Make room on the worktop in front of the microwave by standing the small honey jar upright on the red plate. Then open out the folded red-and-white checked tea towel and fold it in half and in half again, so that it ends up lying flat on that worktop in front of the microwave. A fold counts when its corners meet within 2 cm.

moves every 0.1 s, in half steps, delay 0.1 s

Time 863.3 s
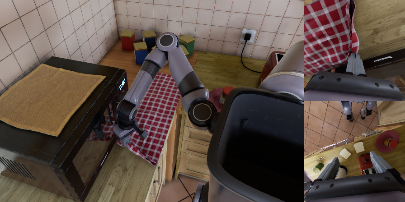C545 R656615401500600499410500543094e683574336 L462700382484599503436491424003e508608431

L473512482520468517500
L475516487520474517500
L477520486516482512500
L479524486512488508500
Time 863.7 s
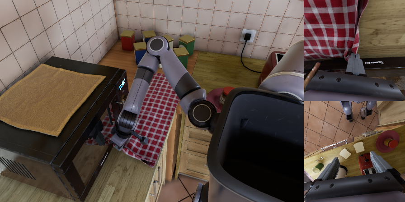C545 R656615401500600499410500543094e683574336 L457703379471595512453497412002e498610427

L481526485507492505500
L485526486
L491518490
L495510494
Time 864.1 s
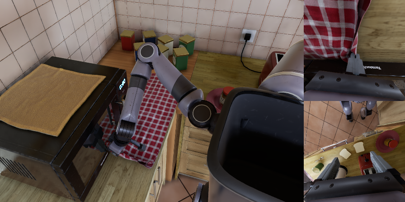C545 R655615401500600499410500543094e683574336 L453708376469594513457498410002e491614423

L497504497
L499502499
hold
hold
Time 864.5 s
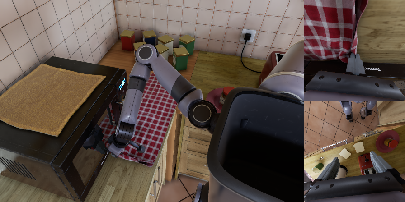C545 R656615401500600499410500543094e683574336 L453709376469594513457498410002e491615423

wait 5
L500500500500500500524
hold
hold
hold
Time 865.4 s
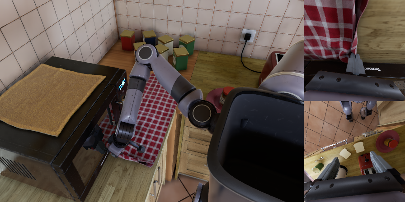C545 R656615401500600499410500543094e683574336 L453709376469594513457498410025e491615423

hold
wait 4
L500498500
L500496500
L499496496
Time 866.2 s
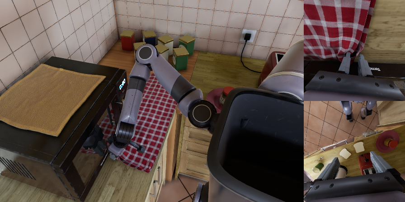C545 R655615401500600499410500543094e683574336 L453709376469594513457498410026e491614423

L498498491
L494498481
L491496475
L496488474
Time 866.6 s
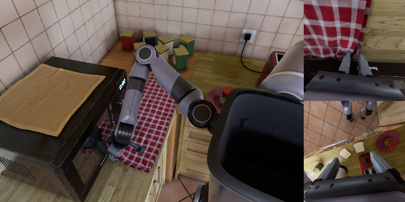C545 R656615401500600499410500543094e683574336 L452708373469594513457498410026e488616422

L504480475
L511468479
L518458487
L517464492
